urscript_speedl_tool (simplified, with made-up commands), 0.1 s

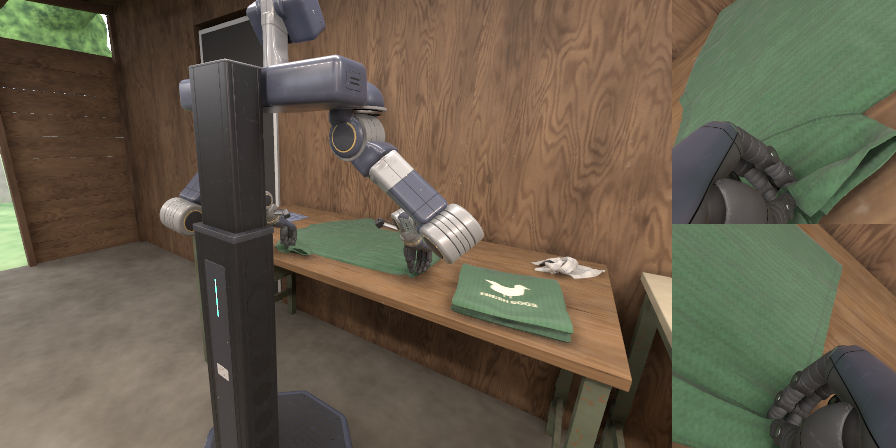R 266 425 995, 1 100 1, 60 -2 80, 0, tips 15 47 121, 21 58 126, 5 55 125, -12 51 122, -28 52 109. L -182 424 1194, 1 100 1, -60 2 -80, 0, tips 15 -50 120, 23 -57 125, 3 -55 124, -12 -51 122, -28 -53 109. Base. Camera 1243, 1 26 97, 100 -2 0

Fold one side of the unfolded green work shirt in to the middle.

right: speedl(in_tool([0.001, 0.006, -0.033, 0.00, 0.00, 0.00]), a=5)
right: rq_move(255)
right: set_thumb([0.000, 0.000, 0.000])
right: set_index([0.000, 0.000, 0.000])
right: set_middle([0.000, 0.000, 0.000])
right: set_ring([0.000, 0.000, 0.000])
right: set_little([0.000, 0.000, 0.000])
left: speedl(in_tool([0.001, -0.014, -0.048, 0.00, 0.00, 0.00]), a=5)
left: rq_move(255)
left: set_thumb([0.000, 0.000, 0.000])
left: set_index([0.000, 0.000, 0.000])
left: set_middle([0.000, 0.000, 0.000])
left: set_ring([0.000, 0.000, 0.000])
left: set_little([0.000, 0.000, 0.000])
set_base([0.000, 0.000, 0.00])
